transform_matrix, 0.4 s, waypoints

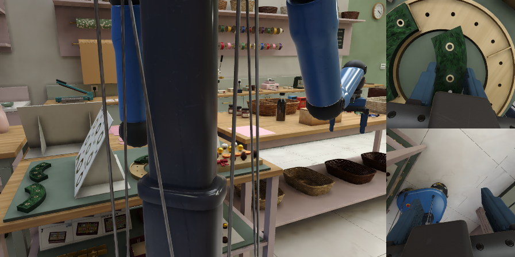R 554 -415 210, 0 0 -100, 0 -100 0, 94. L 425 279 84, 31 -14 -94, -44 -90 -1, 45. Base. Camera -588 -192 466, 91 33 -24, 33 -94 -1
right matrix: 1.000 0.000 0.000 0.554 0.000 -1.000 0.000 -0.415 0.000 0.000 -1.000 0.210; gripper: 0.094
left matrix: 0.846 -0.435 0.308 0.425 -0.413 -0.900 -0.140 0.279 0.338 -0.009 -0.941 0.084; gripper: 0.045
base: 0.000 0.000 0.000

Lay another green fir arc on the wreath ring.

right matrix: 1.000 0.000 0.000 0.554 0.000 -1.000 0.000 -0.414 0.000 0.000 -1.000 0.210
left matrix: 0.852 -0.420 0.314 0.398 -0.395 -0.908 -0.141 0.239 0.344 -0.003 -0.939 0.077; gripper: 0.035
